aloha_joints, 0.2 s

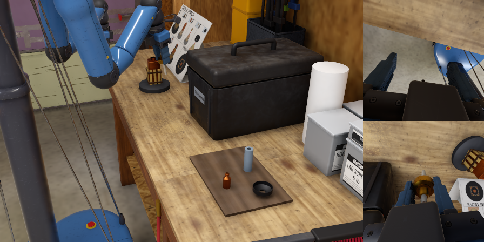R joints -37 11 117 -1 -114 -159, 431 41 210, 21 14 -97, -27 96 8, 37. L joints 46 -9 124 0 -114 -46, 281 422 122, 1 1 -100, 0 -100 -1, 94. Torso joints 803. Base. Camera -49 -1381 728, 32 82 -47, 93 -37 -1
[0.800, -0.155, 2.168, -0.001, -1.994, -0.802, 1.00, -0.637, 0.197, 2.044, -0.012, -1.991, -2.780, 0.39, 0.803, 0.000, 0.000, 0.000]

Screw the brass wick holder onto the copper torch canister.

[0.801, -0.155, 2.168, 0.000, -1.994, -0.802, 1.00, -0.729, 0.293, 1.933, -0.004, -1.987, -2.811, 0.00, 0.803, 0.000, 0.000, 0.000]
